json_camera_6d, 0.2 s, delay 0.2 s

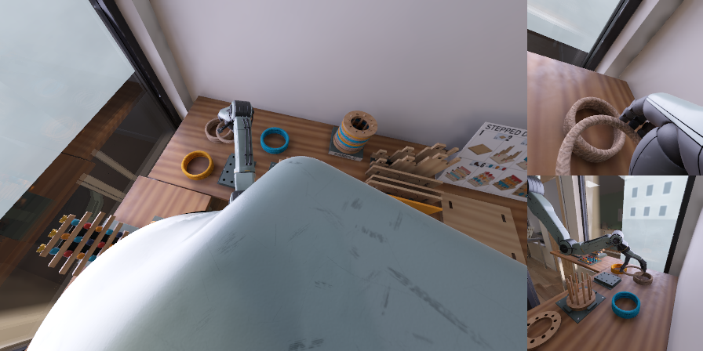R -165 -226 927, 1 41 91, -55 -76 34, 115, tips 19 -31 137, 27 136 142, 5 137 143, -16 131 143. Base. Head -57 64. Camera 1672, 0 -44 -90
{"arm": {"position": [-0.165, -0.226, 0.927], "rotation": [-0.833, 0.507, -0.220, -0.553, -0.760, 0.340], "gripper": 0.115, "thumb": [0.019, -0.031, 0.137], "index": [0.027, 0.136, 0.142], "middle": [0.005, 0.137, 0.143], "ring": [-0.016, 0.131, 0.143]}, "base": [0.000, 0.000, 0.000], "head": [-0.999, 1.119]}

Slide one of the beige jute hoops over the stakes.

{"arm": {"position": [-0.097, -0.184, 0.876], "rotation": [-0.929, 0.347, -0.132, -0.370, -0.844, 0.388], "gripper": 0.115, "thumb": [0.019, -0.030, 0.137], "index": [0.027, 0.135, 0.143], "middle": [0.005, 0.137, 0.143], "ring": [-0.016, 0.131, 0.143]}, "base": [0.000, 0.000, 0.000], "head": [-0.999, 1.119]}
